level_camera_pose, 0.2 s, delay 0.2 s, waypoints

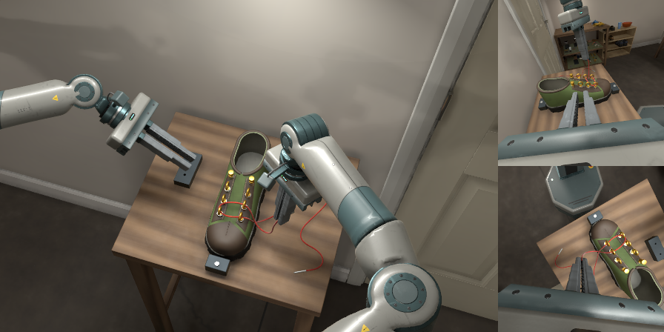R 76 1142 582, -11 99 -10, -57 2 82, 4. L -129 1127 709, 79 50 -34, -39 0 -92, 13. Base. Camera 1279, 1 85 53, 100 -1 0
R519785396489599490443502582004 L468782427579550466461500408013 B500500500

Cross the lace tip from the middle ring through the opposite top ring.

R516781398496598480407504538000 L469783426579550466461500408013
